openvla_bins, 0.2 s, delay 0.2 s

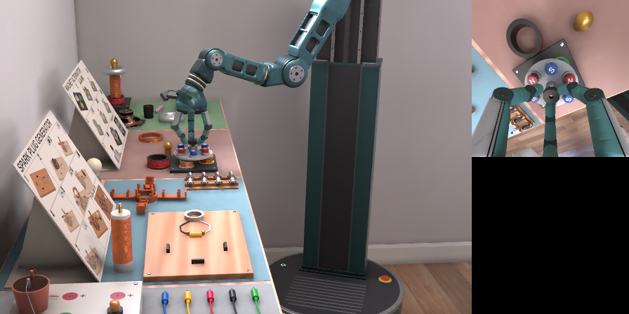R -132 -55 2020, -2 95 31, 82 -17 55, 29, tips 0 -22 150, 19 11 151, -22 12 152. Base. Camera 1470, 1 -95 -31

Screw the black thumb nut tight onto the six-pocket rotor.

128 128 128 128 128 128 44 128 128 128 127 128 127 129 128 127 128 128 128
